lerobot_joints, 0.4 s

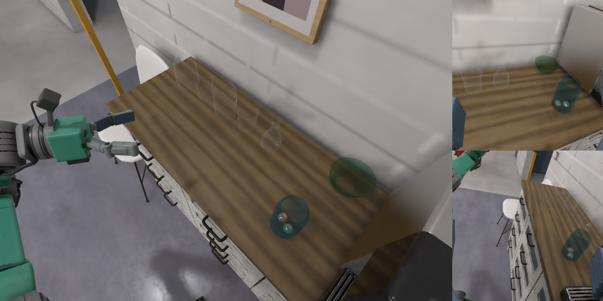R joints 94 67 130 125 146 49 -24, 327 -158 351, 4 98 -21, 100 -3 5, 116. L joints 145 99 90 133 91 61 48, 386 434 339, 94 -28 -19, -19 -91 36, 116. Torso joints 219. Base. Camera 373 100 698, 30 46 -84, 82 -57 -1
{"right_j1.pos": 94.4, "right_j2.pos": 66.5, "right_j3.pos": 130.3, "right_j4.pos": 124.7, "right_j5.pos": 145.6, "right_j6.pos": 49.3, "right_j7.pos": -24.4, "right_grip.pos": 100, "left_j1.pos": 144.7, "left_j2.pos": 99.5, "left_j3.pos": 90.0, "left_j4.pos": 133.3, "left_j5.pos": 90.7, "left_j6.pos": 61.4, "left_j7.pos": 48.3, "left_grip.pos": 100, "t1.pos": 219.2, "forward.pos": 0.0, "left.pos": 0.0, "turn_left.pos": 0.0}

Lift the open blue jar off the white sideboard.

{"right_j1.pos": 94.4, "right_j2.pos": 66.6, "right_j3.pos": 130.3, "right_j4.pos": 124.6, "right_j5.pos": 145.5, "right_j6.pos": 49.3, "right_j7.pos": -24.4, "right_grip.pos": 100, "left_j1.pos": 144.7, "left_j2.pos": 99.4, "left_j3.pos": 90.0, "left_j4.pos": 133.3, "left_j5.pos": 90.6, "left_j6.pos": 61.4, "left_j7.pos": 48.3, "left_grip.pos": 100, "t1.pos": 219.2, "forward.pos": 1.5, "left.pos": -0.2, "turn_left.pos": 0.0}
